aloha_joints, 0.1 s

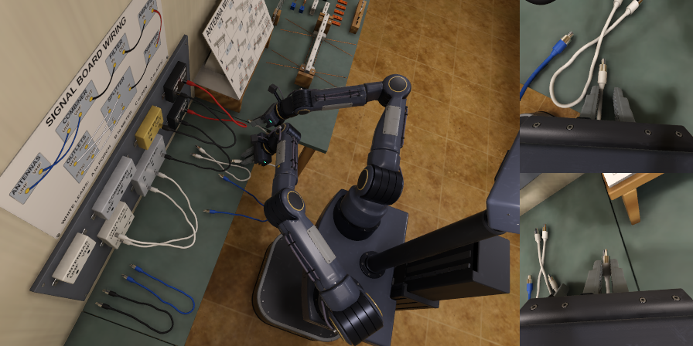R joints 84 61 77 109 -96 38 46, 511 -388 863, 62 14 -78, -18 -93 -31, 12. L joints -37 96 43 49 -98 81 110, 499 -248 816, 53 21 -82, 37 -93 0, 21. Torso joints 508. Base. Camera 430 337 1985, 0 -43 -91, -94 -31 15
[-0.651, 1.667, 0.744, 0.856, -1.705, 1.420, 1.914, 0.19, 1.461, 1.072, 1.336, 1.896, -1.674, 0.669, 0.799, 0.11, 0.508, 0.000, 0.000, 0.000]

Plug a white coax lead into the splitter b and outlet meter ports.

[-0.624, 1.675, 0.768, 0.840, -1.741, 1.415, 1.889, 0.19, 1.461, 1.071, 1.336, 1.896, -1.673, 0.670, 0.799, 0.00, 0.508, 0.000, 0.000, 0.000]
